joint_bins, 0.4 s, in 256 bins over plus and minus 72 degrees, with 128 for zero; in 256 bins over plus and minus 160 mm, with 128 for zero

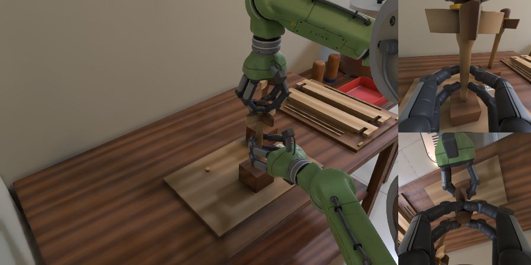R joints -41 15 80 13 53 -138 13, 463 142 1033, 0 0 -100, 16 99 0, 0, tips 19 -8 131, 18 6 130, -18 8 131, -18 -14 130. L joints -23 -37 7 117 104 28 -25, 459 140 926, 98 0 -22, 0 -100 0, 12, tips 19 13 146, 18 -14 146, -18 -14 146, -18 14 146. Torso joints 750. Base. Camera -97 543 1466, 74 -31 -59, -42 -91 -5

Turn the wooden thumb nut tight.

128 129 127 129 129 126 209 0 128 128 128 128 128 128 128 128 128 128 128 128 128 128 128 128 129 128 127 0 128 128 128 128 128 128 128 128 128 128 128 128 127 128 128 128
